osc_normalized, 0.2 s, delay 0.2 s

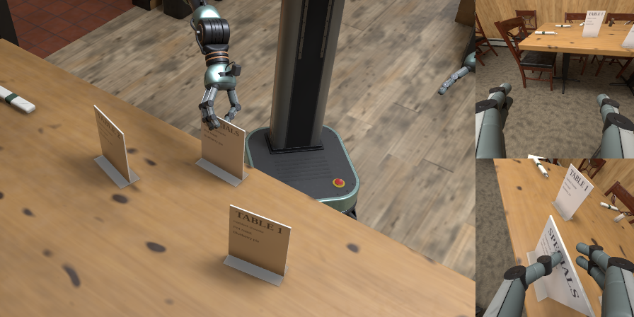R 516 -393 929, 76 4 -64, 37 -85 38, 23, tips 0 1 140, 12 41 147, -12 41 147. L 451 309 890, 71 -53 -47, -61 -79 -5, 126, tips 0 75 145, 12 -74 147, -12 -74 147. Camera 1600 -573 1858, -71 14 -69, 17 99 3

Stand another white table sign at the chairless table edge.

[-0.093, -0.125, 0.151, -0.110, 0.154, -0.028, 0.64, 0.000, 0.000, 0.000, 0.000, 0.000, 0.000, 0.000, 0.000, 0.000, 0.000, 0.000, 0.000, 0.000, 0.000, 0.000, -1.00, 0.000, 0.000, 0.000, 0.000, 0.000, 0.000, 0.000, 0.000, 0.000]
